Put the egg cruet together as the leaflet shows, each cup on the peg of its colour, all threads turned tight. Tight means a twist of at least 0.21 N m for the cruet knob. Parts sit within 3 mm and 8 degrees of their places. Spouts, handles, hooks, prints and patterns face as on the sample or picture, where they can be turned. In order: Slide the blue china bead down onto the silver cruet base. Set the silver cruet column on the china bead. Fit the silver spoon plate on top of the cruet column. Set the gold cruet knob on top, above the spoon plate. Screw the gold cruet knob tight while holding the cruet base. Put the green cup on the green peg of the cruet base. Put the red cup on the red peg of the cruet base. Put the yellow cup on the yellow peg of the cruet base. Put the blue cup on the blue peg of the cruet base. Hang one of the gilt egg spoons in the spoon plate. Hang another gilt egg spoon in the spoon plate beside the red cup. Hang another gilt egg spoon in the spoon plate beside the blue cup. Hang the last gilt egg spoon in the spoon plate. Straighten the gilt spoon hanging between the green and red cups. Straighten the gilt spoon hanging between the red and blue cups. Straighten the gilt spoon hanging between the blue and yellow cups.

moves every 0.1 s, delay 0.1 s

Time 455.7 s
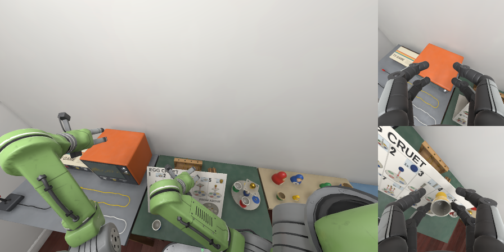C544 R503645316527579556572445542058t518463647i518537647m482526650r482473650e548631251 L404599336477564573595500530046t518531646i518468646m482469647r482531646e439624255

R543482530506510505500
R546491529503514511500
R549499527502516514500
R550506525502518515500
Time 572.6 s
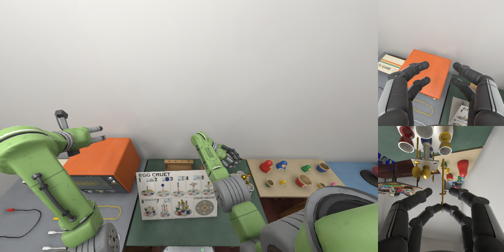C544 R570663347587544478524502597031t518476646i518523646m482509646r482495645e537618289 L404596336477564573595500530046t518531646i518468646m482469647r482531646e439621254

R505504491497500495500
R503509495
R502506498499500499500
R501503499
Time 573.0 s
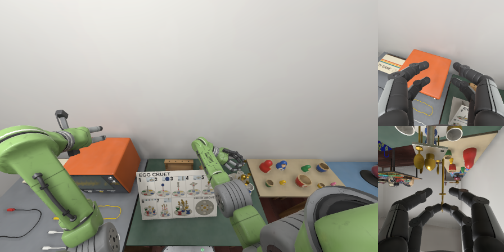C544 R574663343591534476524504597031t518476646i518523646m482509646r482495645e538620287 L404596336477564573595500530046t518531646i518468646m482469647r482531646e439621255

hold
hold
hold
hold
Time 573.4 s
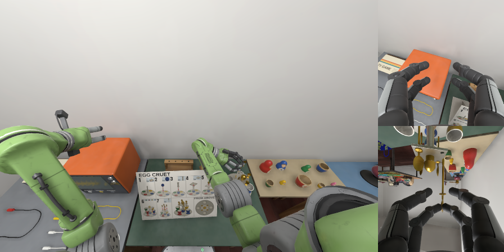C544 R574664343591533476524505597031t518476646i518523646m482509646r482495645e537621287 L404596336477564573595500530046t518531646i518468646m482469647r482531646e439621254

hold
R499500500
hold
hold
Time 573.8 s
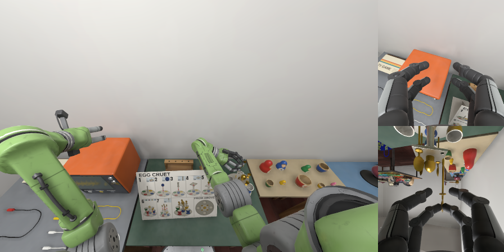C544 R573664343591533476524505597031t518476646i518523646m482509646r482495645e537621287 L404596336477564573595500530046t518531646i518468646m482469647r482531646e439621255

R500500499
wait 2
R503502497
R505505496
R505507496
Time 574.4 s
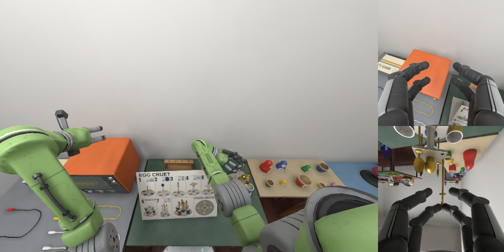C544 R574665343591533476524505597031t518476646i518523646m482509646r482495645e537621287 L404596336477564573595500530046t518531646i518468646m482469647r482531646e439621255

R503506497
R501506498
R500506499
R500504499
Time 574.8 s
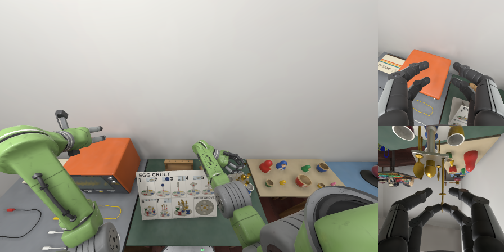C544 R575668342591533476524505597031t518476646i518523646m482509646r482495645e538622287 L404596336477564573595500530046t518531646i518468646m482469647r482531646e439621255

R501503499
hold
hold
R500499499
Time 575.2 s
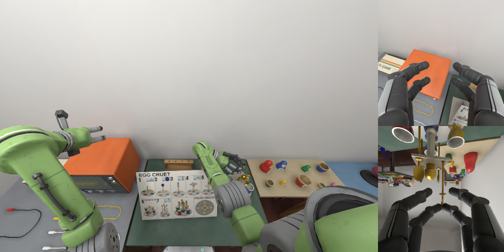C544 R575669342591533476524505597031t518476646i518523646m482509646r482495645e538623287 L404596336477564573595500530046t518531646i518468646m482469647r482531646e439621255

hold
R500500499501500501500
R498501499502500504500
R497501499502501507500
R498500500502503509500
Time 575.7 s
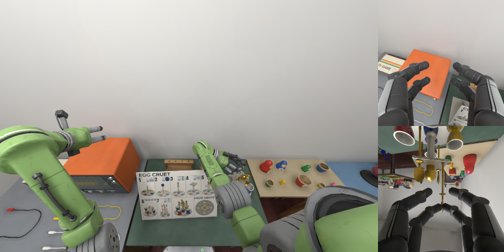C544 R574670342590537477524504597031t518476646i518523646m482509646r482495645e538623286 L404596336477564573595500530046t518531646i518468646m482469647r482531646e439621254

R499500500503504511500
R500500501504505513500
R500500501504507513500
R500501502504510513500
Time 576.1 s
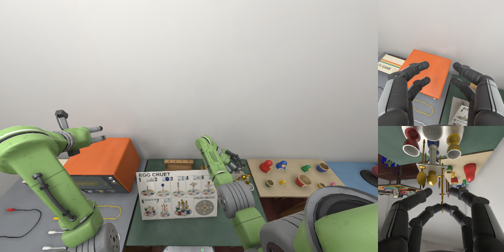C544 R573670343581553473529504596031t518476646i518523646m482508646r482495645e539620286 L404596336477564573595500530046t518531646i518468646m482469647r482531646e439621255

R500503502505513512500
R501503503505515512500
R502503503506515512500
R502503503507515512500
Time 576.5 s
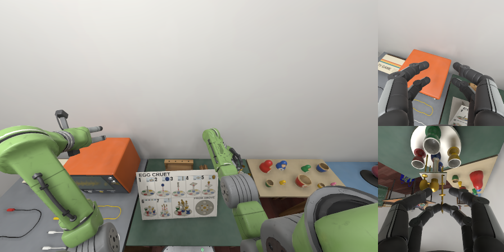C544 R573672344564568463546504589031t518476646i518523646m482508646r482495645e542615291 L404596336477564573595500530046t518531646i518468646m482469647r482531646e439621255

R502503502507515511500
R502503502508515511500
R502504501508514510500
R502508501506510506500
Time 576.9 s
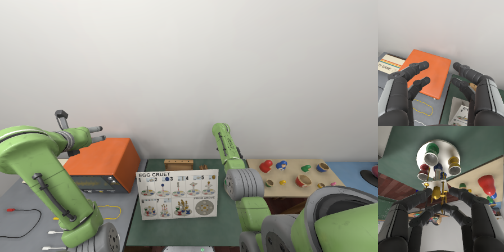C544 R573674345543581460564504577031t518476646i518523646m482508645r482495645e547611294 L404596336477564573595500530046t518531646i518468646m482469647r482531646e439621254

R501513500503505503500
R500516499501503501500
R500515500
R500513499500501500500
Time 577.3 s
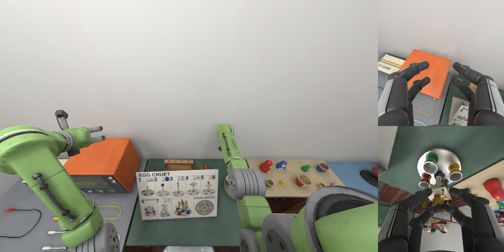C544 R573680345537584459570504571031t518476646i518523646m482508645r482495645e549612295 L404596336477564573595500530046t518531646i518468646m482469647r482531646e439621255

R500510499
R501506499
hold
R500500498
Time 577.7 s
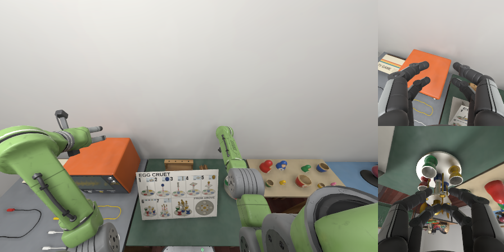C544 R573684346536584459570504571031t518476646i518523646m482508645r482495645e549614296 L404596336477564573595500530046t518531646i518468646m482469647r482531646e439621254

hold
R500501498500501500500m500497499r500501500
Rm500499500
R501502499m500501500r500499500
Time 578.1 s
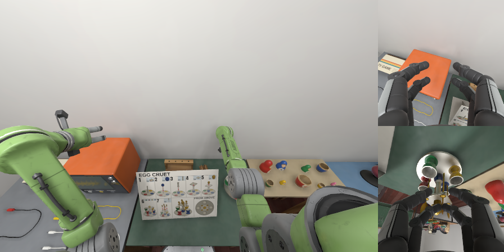C544 R573684345536584459571504570031t518476646i518523646m482508645r482494645e549614296 L404596336477564573595500530046t518531646i518468646m482469647r482531646e439621255

Rt500498500i500502500m500501500
Rt500497500i500503500m500501500r500499500
Rt500496500i500504500m500502500r500498500
R500498499t500498500i500502500m500502500r500498500
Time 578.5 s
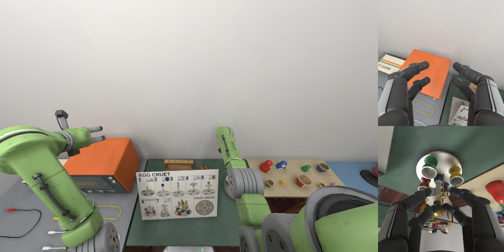C544 R573684345536584459571504570036t518474646i518525646m482510646r482492645e549614296 L404596336477564573595500530046t518531646i518468646m482469647r482531646e439621254

R499491499t500501500i500499500
R497482500500499500500t500503500i500497500m500506500r500494500
R492477501500495499500t500504500m500511500r500488501
R486476502500491497500r500487501
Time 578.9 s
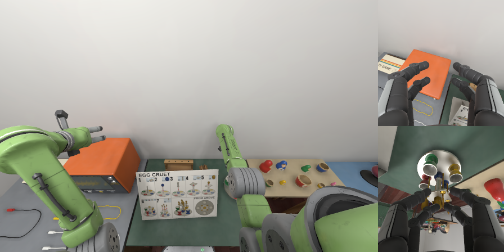C544 R572680346537584459570504571035t518474646i518525646m482514646r482489645e549612296 L404596336477564573595500530046t518531646i518468646m482469647r482531646e439621254

R477477503499485495500m500508501r500490501
R470479505499480493500
R464483506499479493500
R462487506498480495500
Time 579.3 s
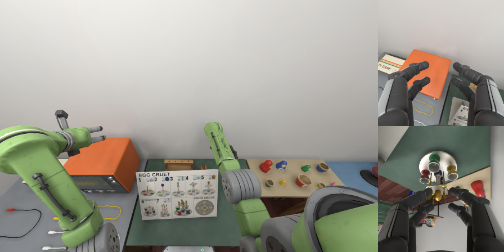C544 R562670348552580470551500586031t518476646i518524646m482523647r482477646e543609292 L404596336477564573595500530046t518531646i518468646m482469647r482531646e439621255

R465491505498482496500
R470493505498484496500
R479496503498489497500
R486497501499494498500
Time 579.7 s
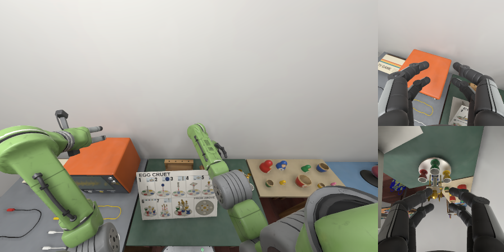C544 R549667351563575482528500596031t518476646i518524646m482524647r482477646e535610290 L404596336477564573595500530046t518531646i518468646m482469647r482531646e439621255

R492498500500497499500
R496498500
R498499500
hold
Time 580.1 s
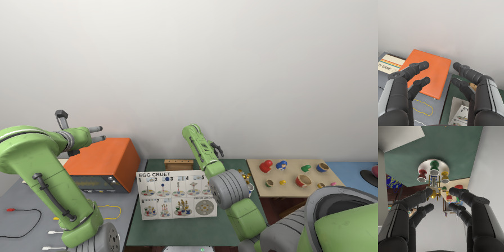C544 R545666352565574484524500597031t518476646i518524646m482524647r482477646e533609290 L404596336477564573595500530046t518531646i518468646m482469647r482531646e439621254

hold
hold
R511492498500493501500t500505500i500496500m500495500r500504500e506509489 Le500499501
R521484497500486501500
R529477491500477500500t500501500i500499500m500499500r500501500
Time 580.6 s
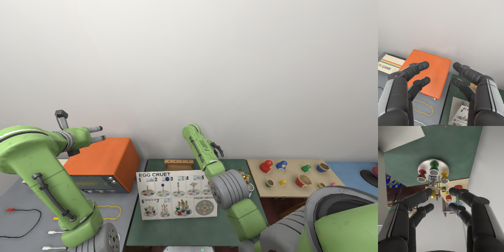C544 R547665352565575487520500598030t518477646i518523646m482523647r482477646e534610288 L404596336477564573595500530046t518531646i518468646m482469647r482531646e439621254

R532474485500471500500t500506498i500491497m500490497r500509497
R529478473500471500500t500501500i500498500m500499500r500501500
R523483464499475501500t500504499i500495499m500493498r500505499
R517494460499476502500t500498501i500502502m500503501r500497502
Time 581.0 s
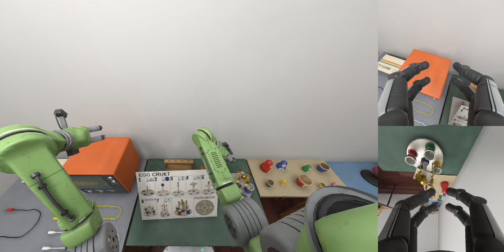C544 R558655347564576512483499599018t518483645i518517645m482516645r482484645e542617267 L404595336477564573595500530046t518531646i518468646m482469647r482531646e439620254

R513505459499476501500
R512519465499479500500
R512530476500484499500i500501500
R512537487501487498500
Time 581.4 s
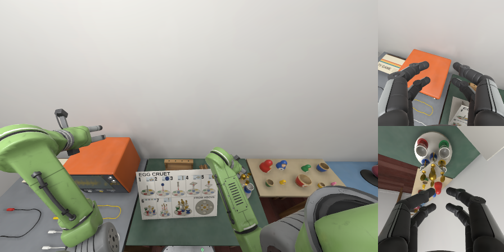C544 R564656332555577532451499587021t518481646i518519647m482518646r482481647e551621240 L404595336477564573595500530046t518531646i518468646m482469647r482531646e439620255

R510538494501489498500
R508532498501491499500
R506523499501494499500
R504515499
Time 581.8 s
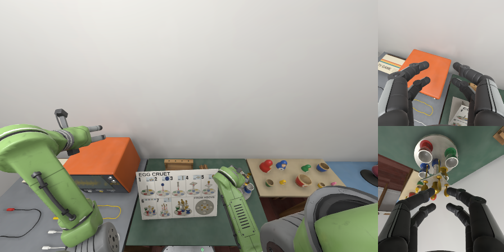C544 R568671329551576542437500577021t518481646i518519647m482519646r482481647e553626227 L404595336477564573595500530046t518531646i518468646m482469647r482531646e439620255

R502509498500499500500
R501504499500499500500
hold
hold
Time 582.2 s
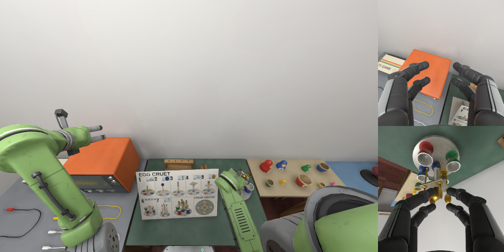C544 R569676329550575543434500575021t518481646i518519647m482519646r482481647e553627226 L404595336477564573595500530046t518531646i518468646m482469647r482531646e439620255

R500501499
R500507498e500507499 Le500499500
R500513497
R500514497
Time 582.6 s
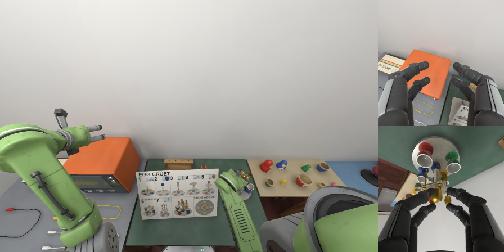C544 R569677328550575543434500575021t518481646i518519647m482519646r482481647e553627226 L404595336477564573595500530046t518531646i518468646m482469647r482531646e439619255

R500512498
R500510499
R500507499
hold
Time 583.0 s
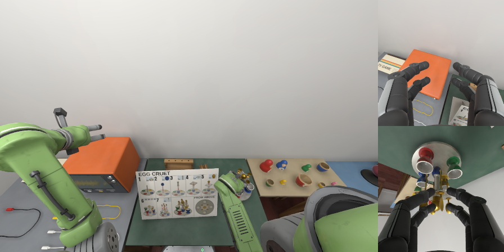C544 R569682328550575543434500576021t518481646i518519647m482519646r482481647e553629225 L404594336477564573595500530046t518531646i518468646m482469647r482531646e439619255

hold
hold
Rm500492500r500509500
hold
Rm500492500r500509499
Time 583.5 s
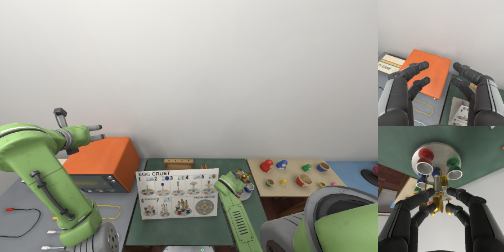C544 R569682328550575543434500575021t518481646i518519647m482516647r482484647e553629225 L404594336477564573595500530046t518531646i518468646m482469647r482531646e439619255

Rm500492499r500508498
hold
Rm500496499
Rm500494498r500505499
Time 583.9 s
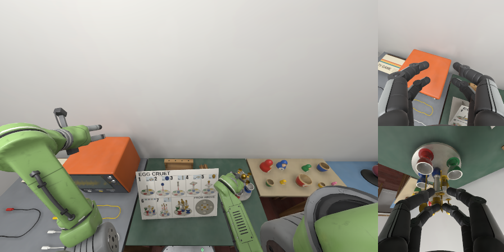C544 R569682328550575543434500575022t518481646i518519647m482509646r482491646e553629225 L404594336477564573595500530046t518531646i518468646m482469647r482531646e439619255

Rm500492497r500507498
Rm500490496r500509497
Rm500489495r500511496
Rm500488494r500512495
Rm500487493r500513493
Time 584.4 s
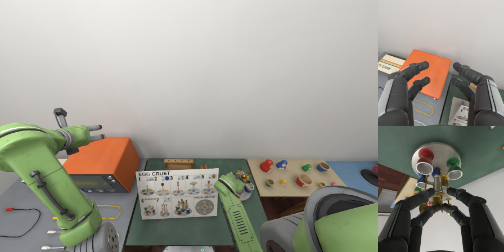C544 R569682328550575543434500575022t518481646i518519647m482508646r482492646e553629225 L404594336477564573595500530046t518531646i518468646m482469647r482531646e439619255

R500500499
R500500498
R500499497
Re500505498 Le500499500
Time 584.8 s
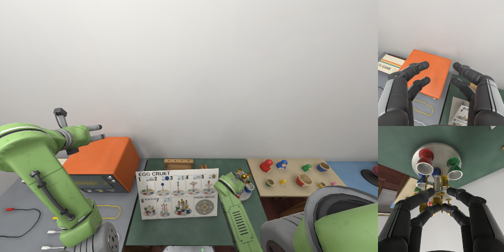C544 R569682328550575543434500575022t518481646i518519647m482508646r482493646e553629225 L404594336477564573595500530046t518531646i518468646m482469647r482531646e439619255

R501500498
R501500498
hold
hold
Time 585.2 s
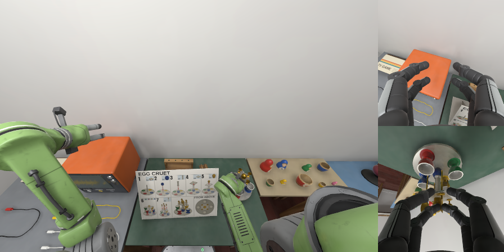C544 R569681327550575544434500575022t518481646i518519647m482508646r482493646e553630224 L404594336477564573595500530046t518531646i518468646m482469647r482531646e439618255

hold
hold
R502500499
hold
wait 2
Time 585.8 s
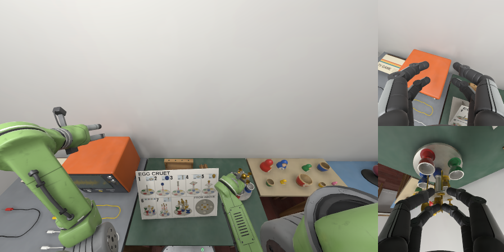C544 R570682327550575543434500575022t518481646i518519647m482508646r482493646e553629224 L404594336477564573595500530046t518531646i518468646m482469647r482531646e439618255

Rm500499500r500501500
Rm500499500r500501500
Rt500499500i500501500m500501500r500499500
Rt500498500i500502500m500501499r500499499
Rt500497500i500503500m500502499r500498499
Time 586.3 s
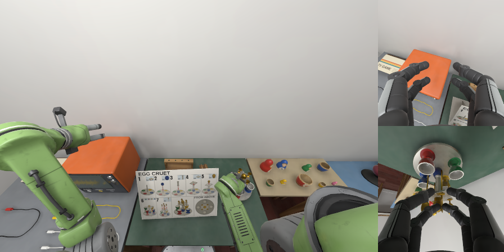C544 R570682327550575544434500575022t518481646i518519647m482509646r482491646e553629224 L404594336477564573595500530046t518531646i518468646m482469647r482531646e439618255

R501498499t500499500i500501500
R500491498t500502500i500498500r500499500
R498484497m500506501r500494501
R498483497m500508501r500492501
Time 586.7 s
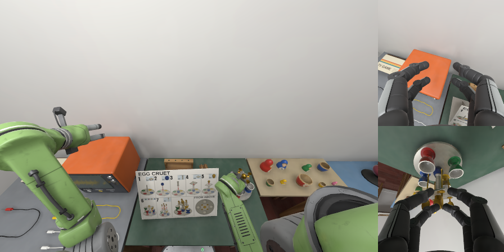C544 R569679326550575544434500575024t518480646i518520647m482511645r482490645e553629224 L404594336477564573595500530046t518531646i518468646m482469647r482531646e439618255

R498486498
R499490499
R499494499r500498500
hold
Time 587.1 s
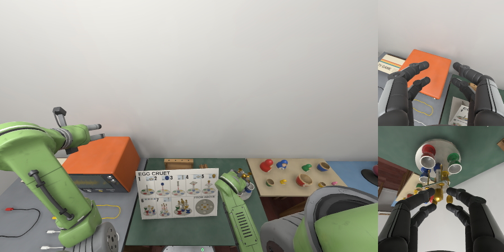C544 R569674326550575544434500575021t518481646i518519646m482518646r482482646e554627224 L404594336477564573595500530046t518531646i518468646m482469647r482531646e439618255

R500499499
hold
Re499525503
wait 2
B499500501
B491501501
B477503501
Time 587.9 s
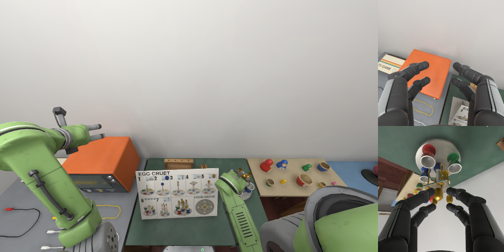C544 R569673326550575543434500575021t518481646i518519646m482519646r482481646e554627223 L404594336477564573595500530046t518531646i518468646m482469647r482531646e439618255

R500499497500500500500 B463506500
B453508500
R500496491 B449508500
B452507501
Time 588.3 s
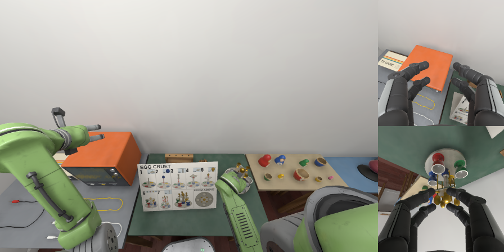C544 R568674324550575543434500576021t518481646i518519646m482519646r482481646e554627220 L404594334477565573595500530046t518531646i518468646m482469647r482531646e439618251

B462505501
B477503500
hold
hold
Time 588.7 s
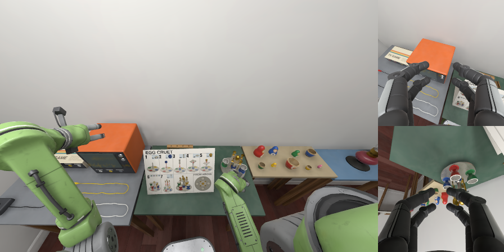C543 R569673328550575544434499575021t518481646i518519646m482519646r482481646e554628228 L404593337477563574595500530046t518531646i518468646m482469647r482531646e439619260

hold
hold
hold
hold
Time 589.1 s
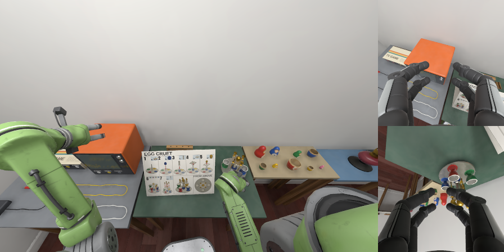C544 R569674325550575543434501575021t518481646i518519646m482519646r482481646e554627221 L404594335477565573595500530046t518531646i518468646m482469647r482531646e439618252

hold
hold
hold
hold
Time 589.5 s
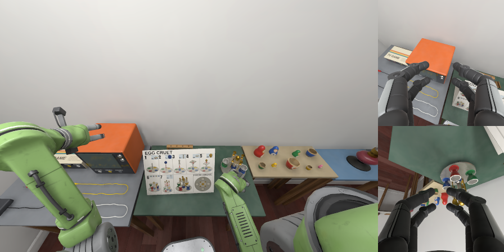C543 R569673326550575543434500575021t518481646i518519646m482519646r482481646e554628225 L404593336477564573595500530046t518531646i518468646m482469647r482531646e439618256

R500497513499506501500e495510520
R499493525499514502500
R498490535499522503500
R498489541498528504500
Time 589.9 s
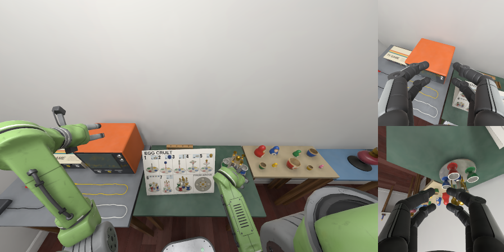C544 R568671331553576538442500581021t518481646i518519646m482519646r482481646e552630232 L404593336477564573595500530046t518531646i518468646m482469647r482531646e439618255

R502488542497529503500
R507487538496523502500
R511489525491502505500
R513492511486482510500
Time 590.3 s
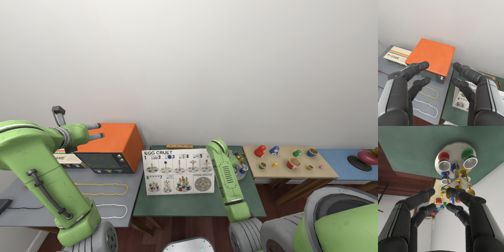C544 R570667347560579513477502597021t518481646i518519646m482519646r482481646e546628263 L404593336477564573595500530046t518531646i518468646m482469647r482531646e439618255

R514495501484472512500
R513495499486469513500
R513497499488468513500
R513497500489467512500
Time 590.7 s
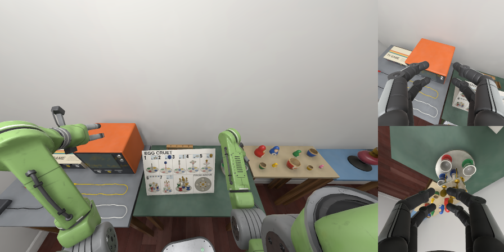C544 R574665350542590511444515582021t518481646i518519646m482519646r482481646e548625268 L404593336477564573595500530046t518531646i518468646m482469647r482531646e439618255

R513498501490466511500
R513499501492466511500
R513501499495467511500
R513502498497467511500
